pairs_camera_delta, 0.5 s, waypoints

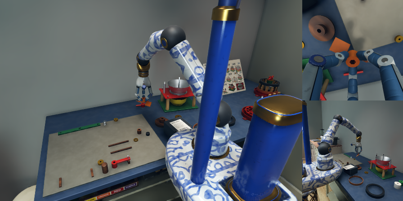R -44 -11 1128, -1 88 47, -90 -21 39, 16, tips 0 -16 145, 14 8 145, -14 9 146. Base. Camera 686, 0 -88 -47

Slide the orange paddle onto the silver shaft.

position x=+134 y=-128 z=+75 rotation rx=+0.2 ry=-19.9 rz=-10.2 grip=+10 thumb thumb_x=+0 thumb_y=+30 thumb_z=-20 index index_x=-36 index_y=-21 index_z=-33 middle middle_x=+36 middle_y=-21 middle_z=-33 | base forward=+0 left=+0 turn_left=+0.0
